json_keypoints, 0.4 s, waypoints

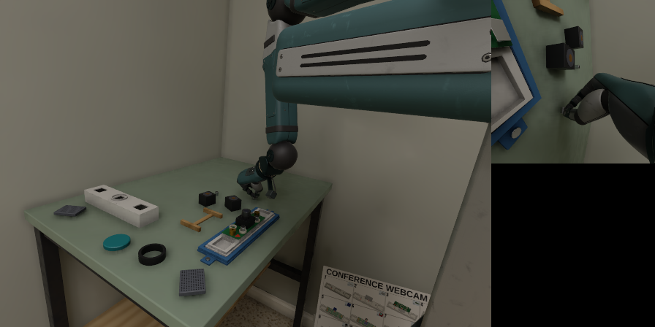R 505 -79 822, 32 -53 -79, 85 52 0, 0, tips 16 39 124, 17 51 125, 6 44 66. Base. Camera -107 387 1133, 79 -55 -26, -55 -83 8
{"arm": {"points": [466.4, -15.7, 916.8, 496.3, -83.9, 822.2, 513.4, -73.5, 822.2], "thumb": [15.7, 38.6, 123.7], "index": [16.8, 50.7, 125.0], "middle": [6.4, 43.8, 66.4]}, "base": [0.0, 0.0, 0.000]}

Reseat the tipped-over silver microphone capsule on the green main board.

{"arm": {"points": [447.0, -7.3, 897.6, 496.7, -85.3, 820.5, 512.4, -72.9, 820.6], "thumb": [15.7, 41.3, 123.1], "index": [17.3, 47.3, 123.8], "middle": [6.3, 43.7, 67.2]}, "base": [0.0, 0.0, 0.001]}
